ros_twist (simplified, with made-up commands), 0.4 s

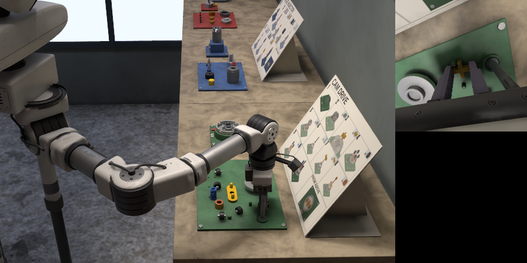R 801 103 905, 7 2 -100, 14 -99 -1, 28. Base. Camera 924 -1001 1734, -23 84 -49, 97 26 -1

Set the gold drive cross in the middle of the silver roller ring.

twist: {linear: {x: -0.044, y: 0.087, z: 0.099}, angular: {x: 0.00, y: 0.00, z: 0.24}}
gripper: {position: 0.020}
cmd_vel: {linear: {x: 0.000, y: 0.000}, angular: {z: 0.000}}
